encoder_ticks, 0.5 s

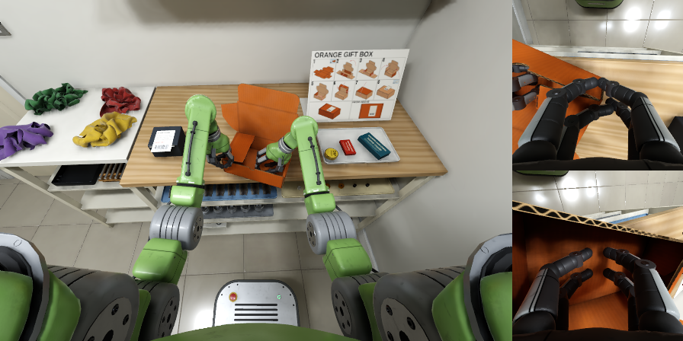R joints -6 7 44 55 70 -122 -30, 564 -27 903, 5 47 -88, 7 88 47, 14, tips 18 -15 146, 18 16 146, -18 16 147, -18 -16 147. L joints -6 3 59 53 66 -147 -20, 552 124 953, 4 -12 -99, -4 99 -12, 0, tips 18 6 146, 18 -7 145, -18 17 131, -18 21 148. Torso joints 730. Base. Head 0 56. Camera 98 2 1565, 56 0 -83, 0 -100 0
1979,2125,2552,2676,2848,656,1701,14,18,-15,146,18,16,146,-18,16,147,-18,-16,147,1984,2085,2725,2647,2801,376,1822,0,18,6,146,18,-7,145,-18,17,131,-18,21,148,730,0,0,2048,2049,2685

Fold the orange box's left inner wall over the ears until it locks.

1981,2129,2536,2672,2839,669,1684,30,17,-29,150,18,16,147,-18,16,147,-18,-28,150,2092,2075,2699,2622,2968,450,1725,0,18,3,145,18,-5,144,-18,-4,145,-18,11,144,729,0,0,2048,2049,2685
